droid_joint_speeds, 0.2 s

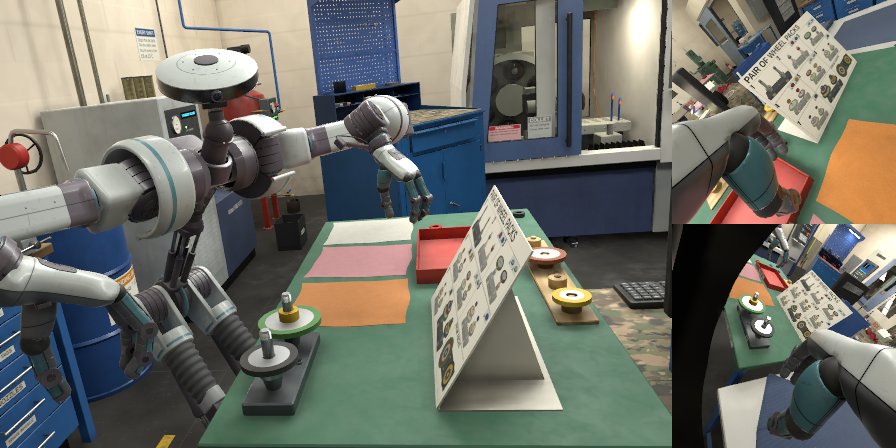R joints -10 94 52 80 127 -92 -74, 583 -655 227, 0 -1 -100, 32 95 -1, 58, tips 21 18 154, 30 97 155, 6 97 155. L joints 126 69 -81 143 69 -81 66, 543 193 182, -1 0 -100, -99 17 1, 58, tips 22 -18 153, 30 -97 155, 5 -97 155. Torso joints 383. Base. Camera 1184 -946 546, -57 77 -28, 82 57 -11

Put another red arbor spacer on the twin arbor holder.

[0.01, 0.00, 0.00, 0.01, -0.01, 0.00, 0.01, 0.51, 0.000, 0.000, 0.000, 0.000, 0.000, 0.000, 0.000, 0.000, 0.000, -0.11, 0.41, 0.05, -0.02, -0.01, 0.15, -0.22, 0.51, 0.000, 0.000, 0.000, 0.000, 0.000, 0.000, 0.000, 0.000, 0.000, 0.000, 0.000, 0.000, 0.00]
